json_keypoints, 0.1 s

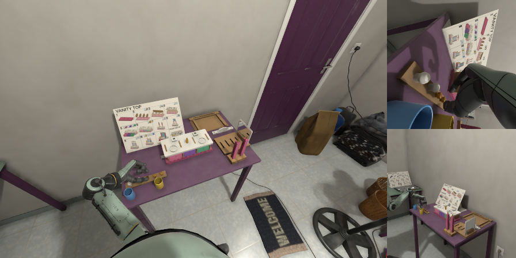R 594 47 58, -16 -69 -70, 95 -31 9, 14, tips 20 33 149, 21 79 150, 8 52 90, -14 48 80. Base. Head -23 43. Camera 106 -33 805, 67 -29 -69, -40 -92 0
{"arm": {"points": [613.0, 129.9, 142.0, 577.8, 51.8, 56.3, 609.8, 41.3, 59.3], "thumb": [19.7, 32.6, 148.7], "index": [20.7, 79.0, 150.2], "middle": [7.7, 52.1, 89.9], "ring": [-13.5, 48.3, 79.8]}, "base": [0.0, 0.0, 0.000], "head": [-0.409, 0.759]}

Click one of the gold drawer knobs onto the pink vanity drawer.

{"arm": {"points": [613.7, 129.6, 139.5, 578.3, 52.2, 53.2, 610.5, 41.6, 56.2], "thumb": [19.5, 32.1, 148.7], "index": [20.2, 78.7, 150.4], "middle": [7.2, 52.4, 89.5], "ring": [-13.5, 48.3, 79.2]}, "head": [-0.409, 0.761]}
